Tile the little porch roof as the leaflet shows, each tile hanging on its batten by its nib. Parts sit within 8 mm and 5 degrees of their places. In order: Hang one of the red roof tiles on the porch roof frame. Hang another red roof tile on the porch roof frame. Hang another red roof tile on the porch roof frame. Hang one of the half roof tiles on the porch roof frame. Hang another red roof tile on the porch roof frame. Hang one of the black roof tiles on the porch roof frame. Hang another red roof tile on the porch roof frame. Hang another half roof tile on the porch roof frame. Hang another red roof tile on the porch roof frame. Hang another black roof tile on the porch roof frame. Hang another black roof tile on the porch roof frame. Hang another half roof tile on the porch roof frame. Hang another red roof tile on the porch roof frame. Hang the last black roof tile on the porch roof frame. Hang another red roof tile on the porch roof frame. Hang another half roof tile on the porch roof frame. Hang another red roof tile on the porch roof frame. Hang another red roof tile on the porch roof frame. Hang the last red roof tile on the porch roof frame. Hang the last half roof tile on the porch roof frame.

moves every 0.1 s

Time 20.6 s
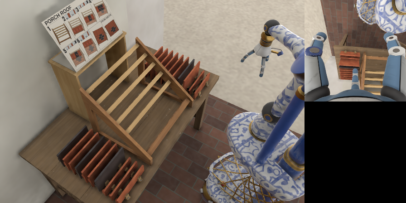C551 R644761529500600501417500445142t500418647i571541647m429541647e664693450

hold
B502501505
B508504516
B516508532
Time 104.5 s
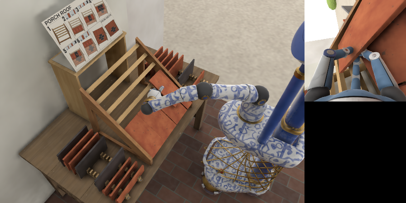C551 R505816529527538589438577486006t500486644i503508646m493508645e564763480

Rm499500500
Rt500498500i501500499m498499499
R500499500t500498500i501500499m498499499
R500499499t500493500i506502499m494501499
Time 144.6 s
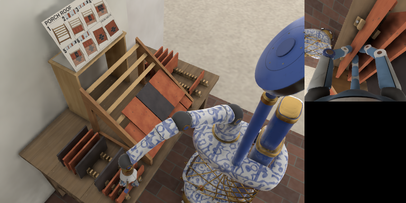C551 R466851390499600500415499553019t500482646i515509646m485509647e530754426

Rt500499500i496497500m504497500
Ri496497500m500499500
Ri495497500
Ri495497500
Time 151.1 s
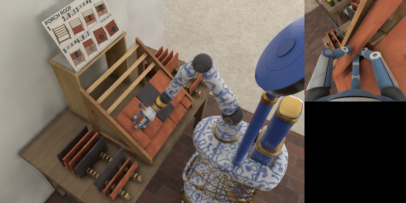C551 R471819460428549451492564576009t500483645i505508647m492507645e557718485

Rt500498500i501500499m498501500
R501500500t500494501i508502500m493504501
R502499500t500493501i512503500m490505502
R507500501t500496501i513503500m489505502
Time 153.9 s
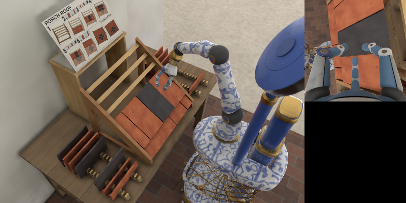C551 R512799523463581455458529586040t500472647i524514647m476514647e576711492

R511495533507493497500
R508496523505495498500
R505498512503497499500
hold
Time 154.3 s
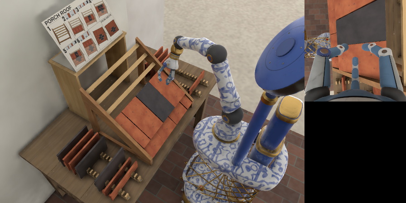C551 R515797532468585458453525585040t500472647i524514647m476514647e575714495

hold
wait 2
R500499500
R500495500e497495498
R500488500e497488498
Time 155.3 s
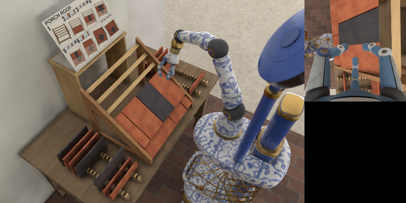C551 R515785532468585458453525585040t500472647i524514647m476514647e574704494

R500479500e500479500
R500480500e500479500
R500480500e500479500
R500483500e499480501
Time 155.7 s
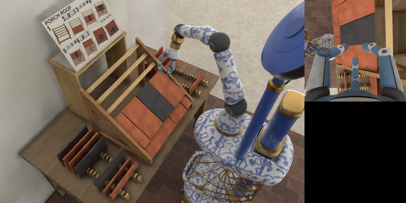C551 R515777532468585458453525585040t500472647i524514647m476514647e574695494

R500490500e499486502
R500497500
hold
hold
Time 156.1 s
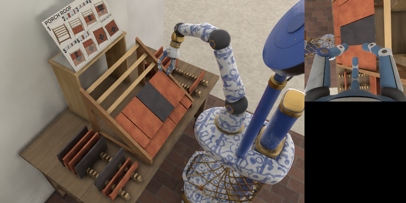C551 R514775532468585458453525585040t500472647i524514647m476514647e574692495

hold
hold
B504498500
B512493500
B522488500
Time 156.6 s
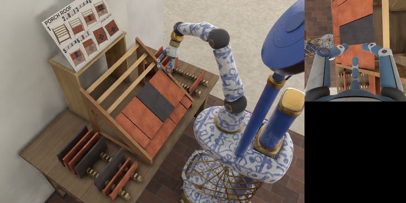C551 R513775535468585458453524585040t500472647i524514647m476514647e573692497

B530484500
B534482500
B533482500
B527485500
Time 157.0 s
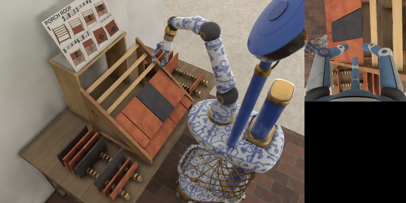C551 R505776549468585458453525585040t500472647i524514647m476514647e565692510

B518490500
hold
hold
hold
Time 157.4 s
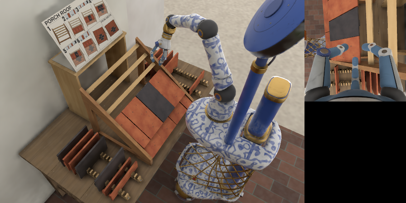C551 R503775551468585458453525585040t500472647i524514647m476514647e563692515

hold
hold
hold
R501500501
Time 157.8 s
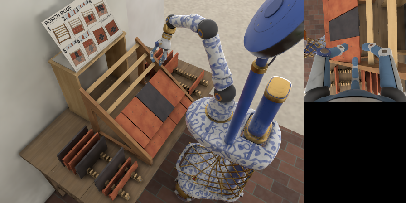C551 R503775551468585458453525585040t500472647i524514647m476514647e563692514

R503501508503497499500
R506502516506494498500
R509504526509490496500
R512506533511487495500
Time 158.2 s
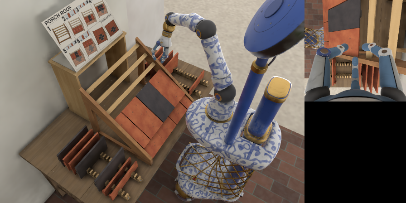C551 R506777560476590463445519581040t500472647i524514647m476514647e561693517

R513507538513486495500
R514508540513487496500
R516511542513487496500
R517516544513487495500
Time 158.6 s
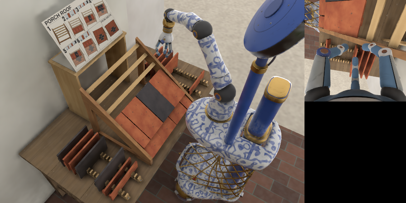C551 R513781578487596477431508572040t500472647i524514647m476514647e558699523

R516524544512488495500
R515530542511489496500
R515534540510491497500
R515535539509492497500
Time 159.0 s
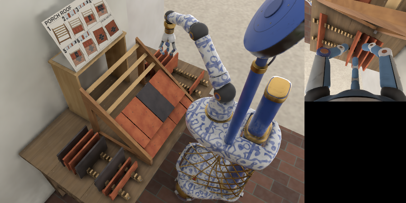C551 R519794596496599490421503561040t500472647i524514647m476514647e556707531

R514536539508493498500
R514537539507494498500
R515538538505495498500
R514538536504497499500
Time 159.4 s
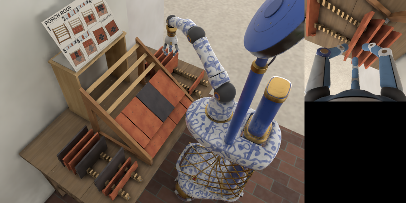C551 R525809612499600497416501554040t500472647i524514647m476514647e555720541

R510537529503498500500
R507534521503499500500
R504527512
R502519506
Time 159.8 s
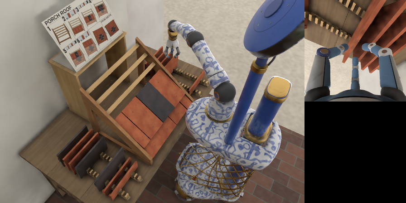C551 R528822620500600500415500553040t500472647i524514647m476514647e556733549

R501510503
hold
hold
hold
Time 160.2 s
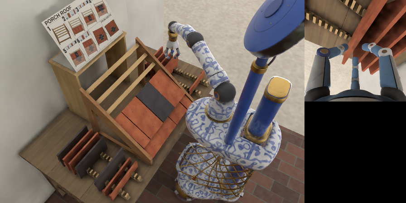C551 R528824621500600500415500553040t500472647i524514647m476514647e556735549

R500510500t500505500i495497500m505497500
R500521501
R500524501t500505500i495497500m506497500
R500519500t500505500i495497500m506497499
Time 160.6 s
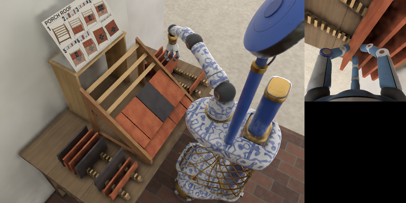C551 R528832621500600500415500553028t500477647i519511647m481511647e555739551

R500511500t500505500i495497500m506497499
Rt500505500i495497500m505497500
R500500500t500505500i495497500m504497500
Rt500503500i495497500m504497500
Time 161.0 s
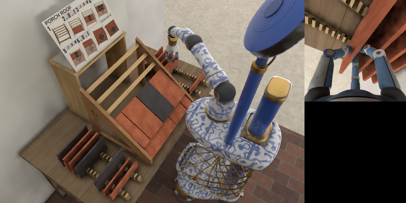C551 R528834621500600500415500553016t500483647i514508647m487508647e555740551

Rt500499500i495497500m505497500
R500500500i494496499m500500499
Ri494496499m499500499
Ri494496499
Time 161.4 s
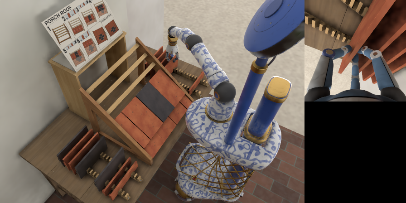C551 R528834621500600500415500553013t500481647i509506648m488507646e555740551

Rt500502499i496497499m500499500
Rt500513494i485491490m515492492
Rt500524487i473484476m527484480
Rt500531480i467479465m532481470
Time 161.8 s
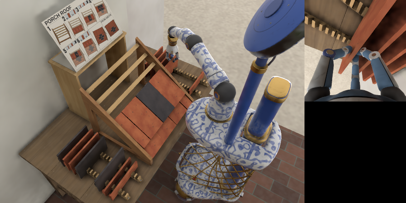C551 R528834621500600500415500553005t500483646i504505646m493505644e555740551

Ri469479467
Ri470479468m530482472
Ri469480467
hold
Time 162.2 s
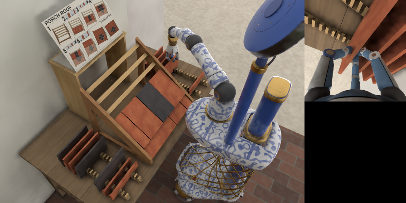C551 R528834621500600500415500553004t500484646i503505645m494505644e555740551

hold
hold
R500498499
R499498499
R499498499
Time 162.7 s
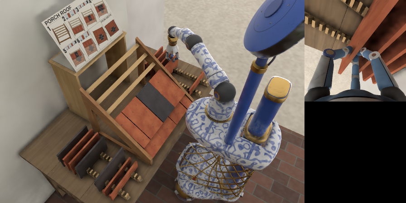C551 R528834621500600500415500553004t500484645i503505645m494505644e555740551

hold
hold
R499490499507500496500
R499483498513500491500
R498480497516500489500i469479467
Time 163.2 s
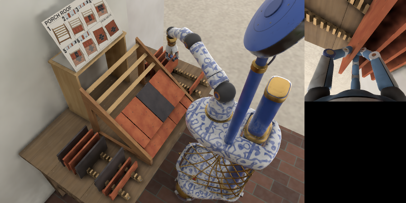C551 R528831621505599509415500553004t500484645i504505645m494505644e551734547

R499482497517500489500
R499482498517500489500
R499479497516500490500
R499471498513500492500
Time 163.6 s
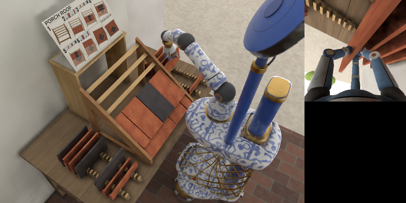C551 R528824620519593532415499553004t500484645i504505645m494505644e541726535

R499462498510500493500
R499452496508499494500
R498446494506498495500e495476473
R497442490504497497500e502472475
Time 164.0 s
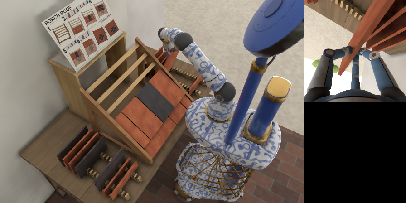C551 R527806619525586544414499551004t500484645i504505645m494505644e537717524

R496442488502496498500
R496442486501495499500
R496444484501495499500
R494445481500493499500
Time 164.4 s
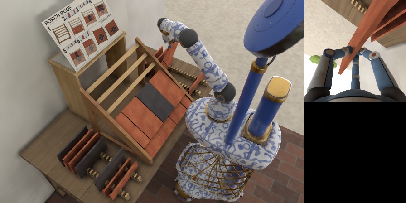C551 R526785615524585547411499546004t500484645i504505645m494505644e542704514

R493446479500492499500
R492448475500491500500
R491450471500490500500
R489454466499488500500
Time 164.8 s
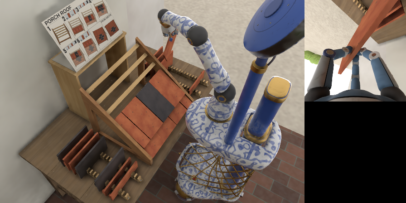C551 R523761604517584551406499533004t500484645i504505645m494505644e551692503

R488458463499486499500
R487469457500484499500
R485480452500482500500
R484492449500481500500
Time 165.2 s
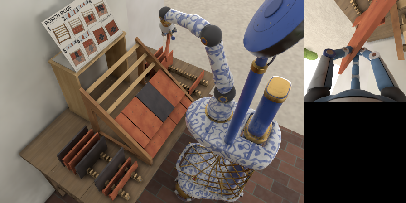C551 R517748586505584553401499511004t500484645i504505645m494505644e565683491

R484501449499480499500
R483506449499480499500
R483507448499481500500
R484508448500481500500
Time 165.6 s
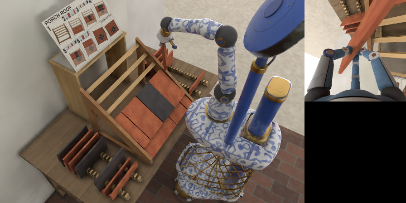C551 R510751565490584553402500482004t500484645i504505645m494505644e579679484

R484508449500481500500
R484507449499480500500
R484507449499480499500
R484508449499481499500
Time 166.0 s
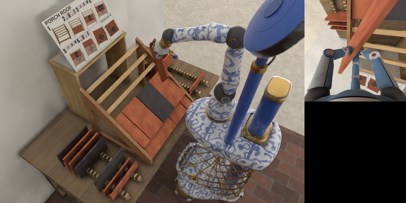C551 R503754546477584549409500458004t500484645i504505645m494505644e588678481

R484508449499481500500
R484508450499480500500
R484507450500480500500
R484509450500481500500
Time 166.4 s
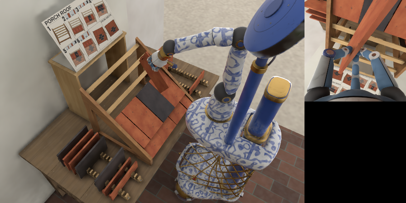C551 R497758524465584541424500434004t500484645i504505645m494505644e592678480

R484512452499481500500
R485518461499484500500
R487521472499488500500
R490520484499493500500
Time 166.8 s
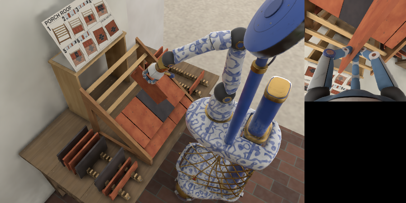C551 R490765505456584531443501418004t500484645i504505645m494505644e589678479

R494515493500496500500
R498508498
hold
hold
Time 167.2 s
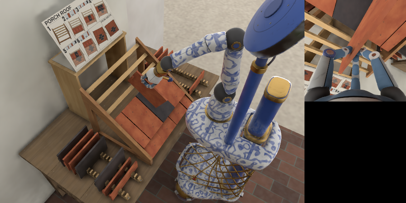C551 R487771502455585529447501415004t500484645i504505645m494505644e586678479

hold
hold
hold
R501498501
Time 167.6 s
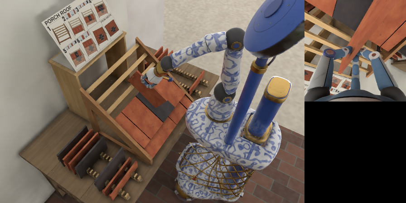C551 R487771502455585529447500415004t500484645i504505645m494505644e586678479

hold
R501499500
hold
hold
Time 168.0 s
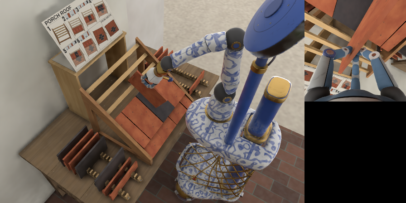C551 R487772503455585529447500415004t500484645i504505645m494505644e586678479

R496507502
R492515504500499500500
R492515504
R494510502501500500500
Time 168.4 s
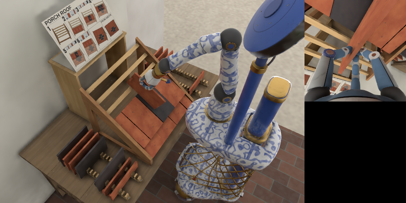C551 R485777504455585528448500415004t500484645i504505645m494505644e580679479

R494504494506504497500
R490501486511508493500
R487500483514510492500
R486501483514510492500e463511479
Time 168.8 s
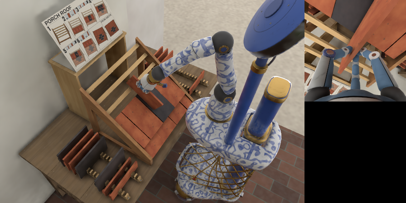C551 R481779500465583543441515421004t500484645i504505645m494505644e570681475

R485503484514510492500
R485505483514510491500
R483508484514510491500
R482511484514509492500
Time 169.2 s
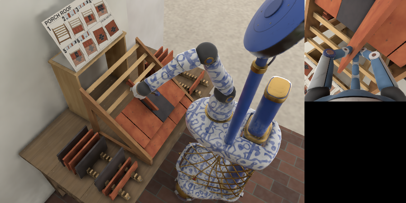C551 R475781494483576562433538436004t500484645i504505645m494505644e552688465

R480514485514509492500
R479517487514510492500
R478519489513510492500t500528482
R478522492513509492500
